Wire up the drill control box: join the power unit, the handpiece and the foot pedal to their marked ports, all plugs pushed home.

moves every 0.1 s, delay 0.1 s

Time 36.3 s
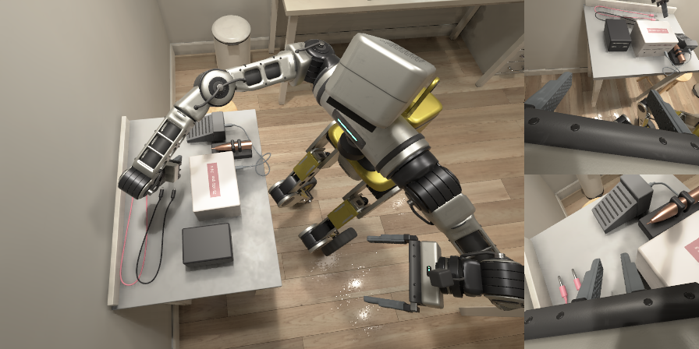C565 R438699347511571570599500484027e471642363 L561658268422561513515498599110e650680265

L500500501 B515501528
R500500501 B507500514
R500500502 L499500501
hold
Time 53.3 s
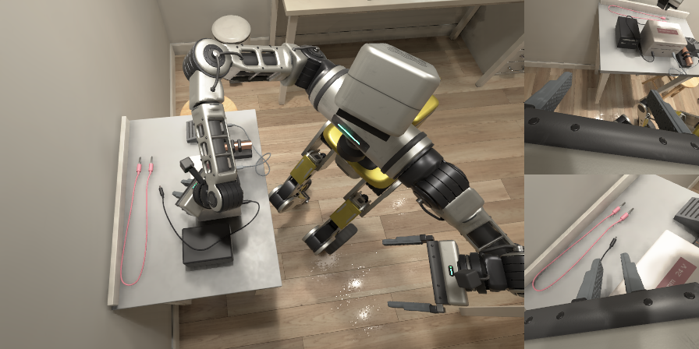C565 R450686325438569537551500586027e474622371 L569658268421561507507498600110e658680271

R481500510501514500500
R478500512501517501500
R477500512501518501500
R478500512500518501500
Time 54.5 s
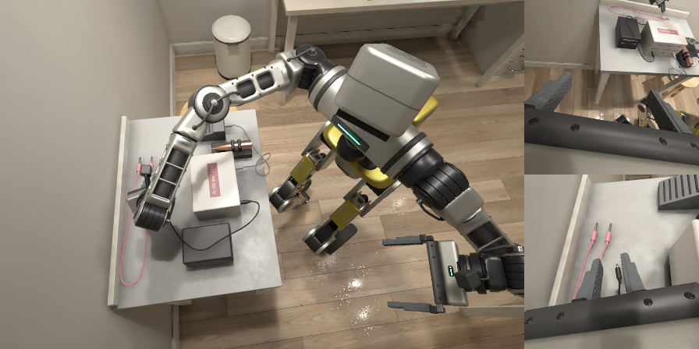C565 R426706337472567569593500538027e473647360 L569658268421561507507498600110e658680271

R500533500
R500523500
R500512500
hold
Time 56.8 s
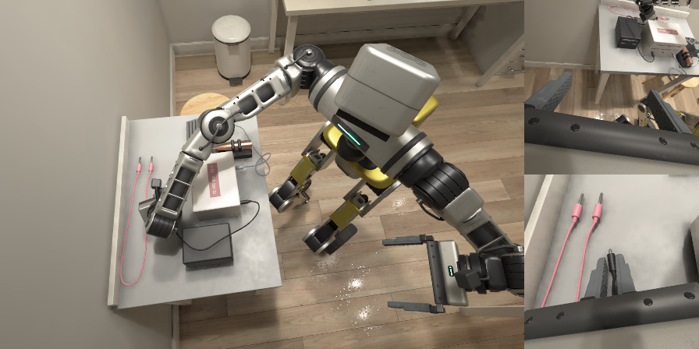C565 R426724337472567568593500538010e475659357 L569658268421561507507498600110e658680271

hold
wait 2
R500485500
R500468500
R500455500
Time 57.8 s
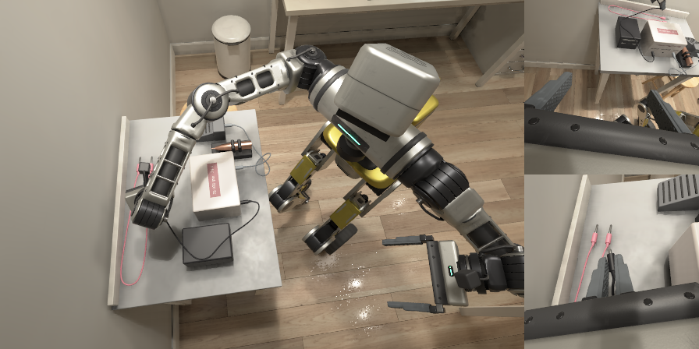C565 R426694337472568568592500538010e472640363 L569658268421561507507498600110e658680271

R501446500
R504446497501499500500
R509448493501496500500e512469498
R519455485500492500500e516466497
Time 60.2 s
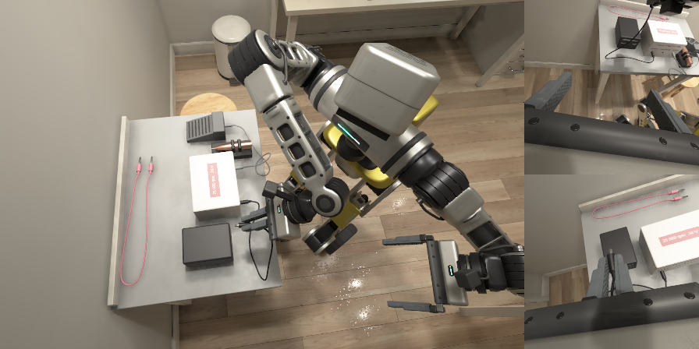C565 R495670296427567491489500599010e499604356 L569658268421561507507498600110e658680271

R498545504500499500500
R498545501e494523485
R498544500
R498544500
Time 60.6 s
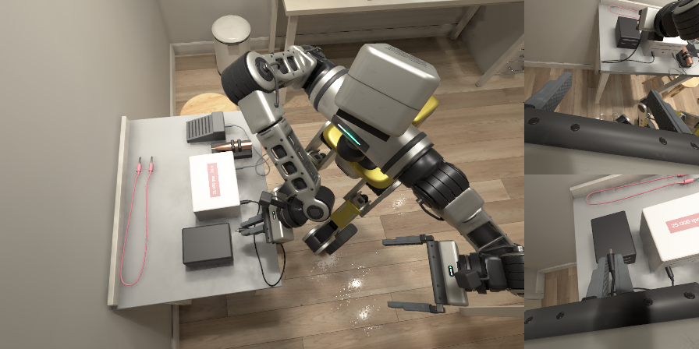C565 R494689297427567491488500599010e497614350 L569658268421561507507498600110e658680271

R499544500e494530485
R499544500e487539488
R499542499e485544491
R499534500e489537494
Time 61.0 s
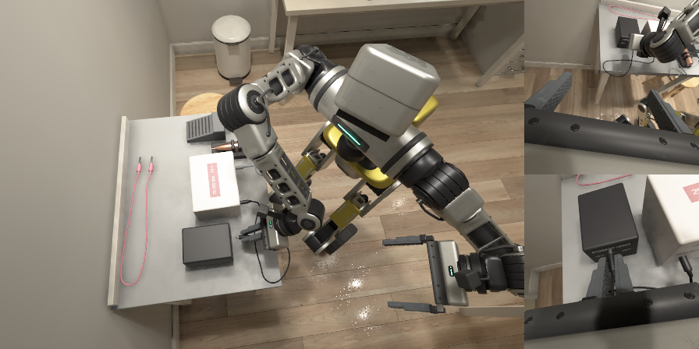C565 R493708296427567491488500599010e492630344 L569658268421561507507498600110e658680271

R499524500e495524496
R499513500
hold
hold
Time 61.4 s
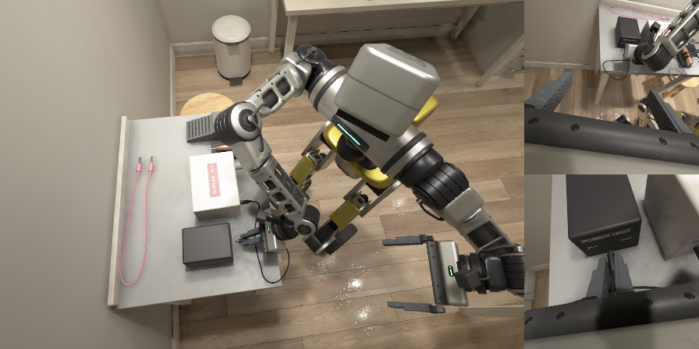C565 R493715296427567491488500599010e491637343 L569658268421561507507498600110e658680271

hold
R497500500500499500500
R493500499501498499500
hold
R498500500500500500500
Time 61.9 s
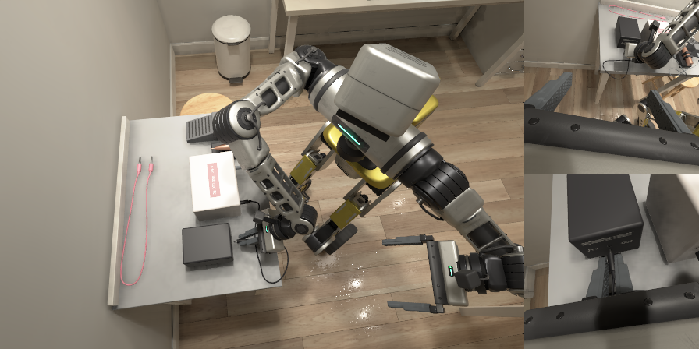C565 R491715296427568490486500599010e490636344 L569658268421561507507498600110e658680271

hold
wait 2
R498500500
R497500500
R496500499
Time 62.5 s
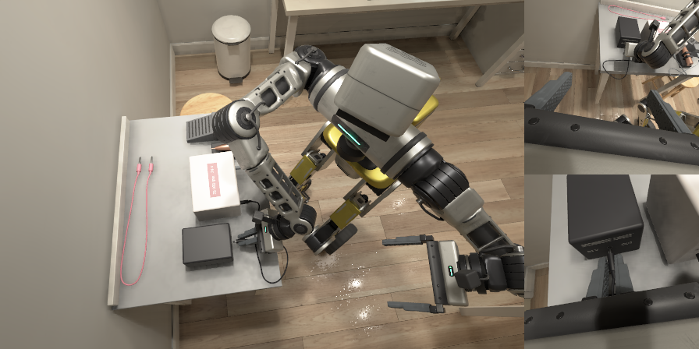C565 R491715296427568490486500599010e490636344 L569658268421561507507498600110e658680271

R496500499
hold
hold
hold
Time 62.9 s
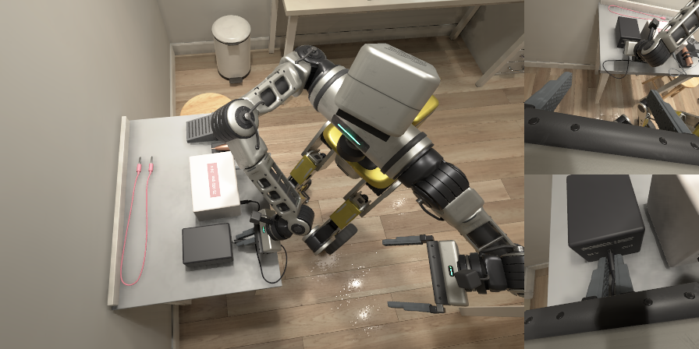C565 R490715296427568490486500599010e489636344 L569658268421561507507498600110e658680271

R493501499
R489502499
R490502499
hold
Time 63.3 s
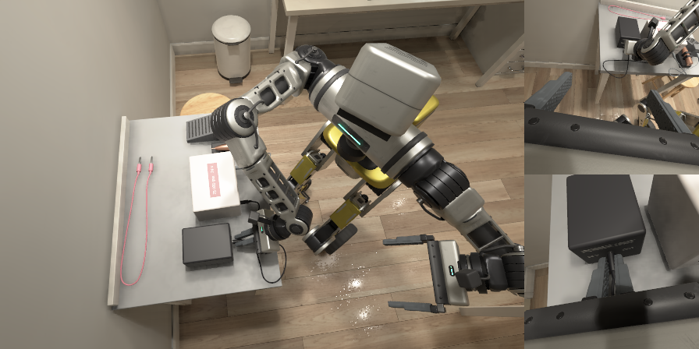C565 R488716296427568490486500599010e489636345 L570658268421561507507498600110e658680271

hold
hold
R497500500
R499500500499501501518
hold
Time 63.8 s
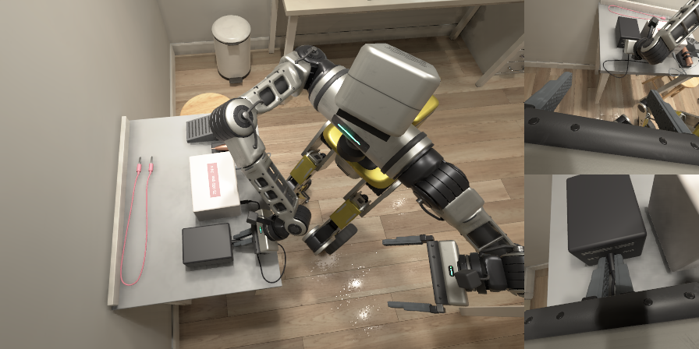C565 R488715296427568490487500599027e489636345 L569658268421561507507498600110e658680271

R501500500500500500500
hold
R501498500
R503489501
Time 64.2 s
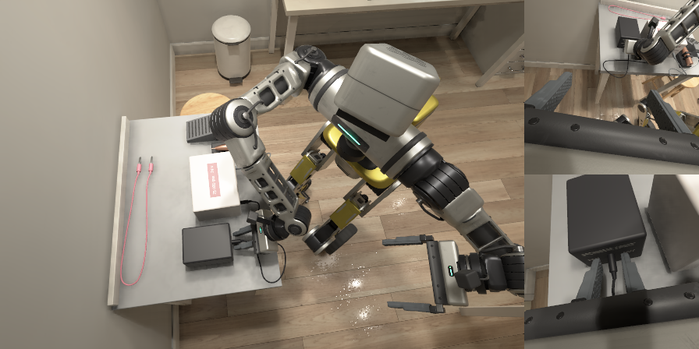C565 R488715296427568490487500599028e489636345 L569658268421561507507498600110e658680271

R506479501
R507477501
R506481501
R503489500
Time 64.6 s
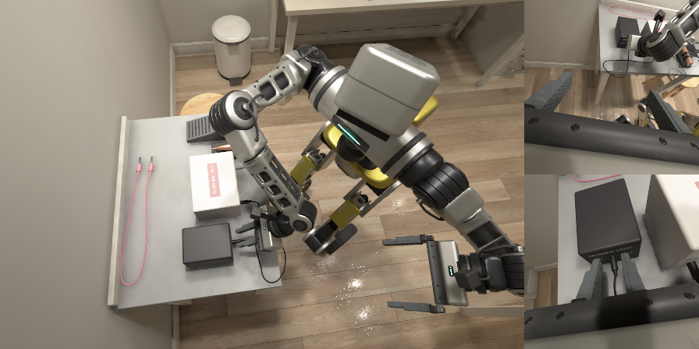C565 R490706296427568490487500599028e489631347 L569658268421561507507498600110e658680271

hold
hold
hold
R500492500
R500485500
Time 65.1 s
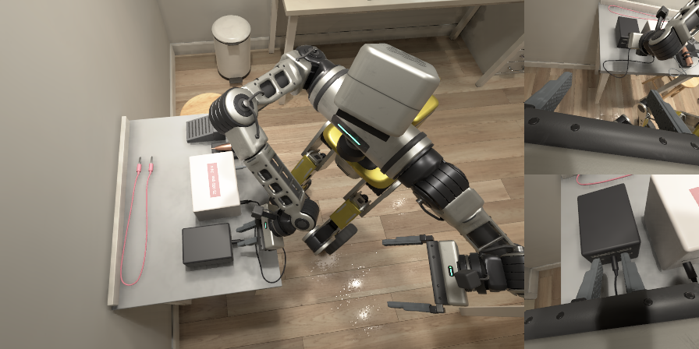C565 R491705296427568490487500599028e489630347 L569658268421561507507498600110e658680271

R500484500
R500487500
hold
R500498500
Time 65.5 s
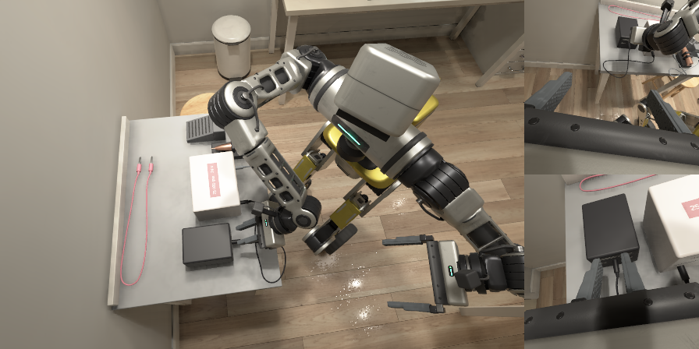C565 R491699296427568490487500599028e489626349 L569658268421561507507498600110e658680271

R500500500
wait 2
B509500495
B524500486
B539499477
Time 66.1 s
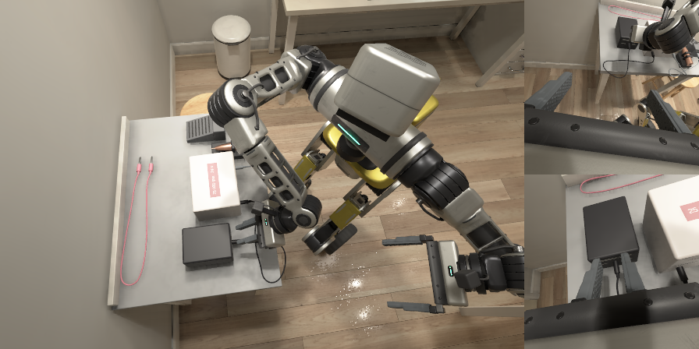C565 R489698296427567491488500599028e485626347 L567658267421561508508498600110e653680267

B549499472
B551499471
B545499474
B533499481
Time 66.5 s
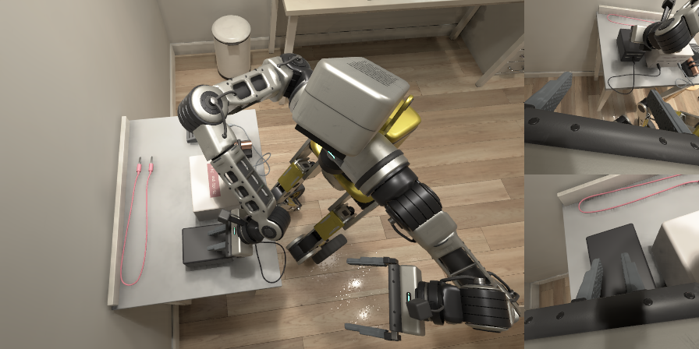C565 R466699291426568497496500600028e467626343 L541658256422561514517498599110e627680248

B518499490
hold
hold
hold
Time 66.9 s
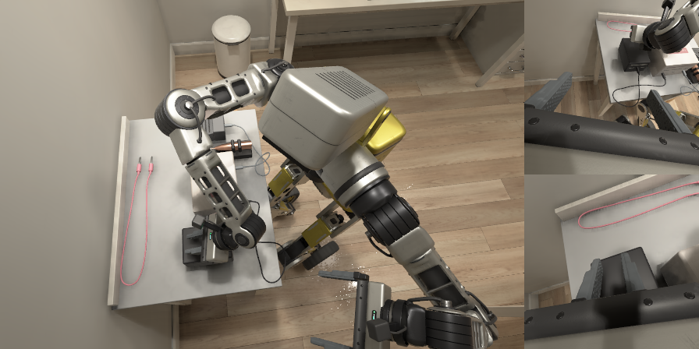C565 R458699290426568499499500600028e463626342 L533658253423561517519498598110e622680245

hold
hold
hold
R495500508500505500500
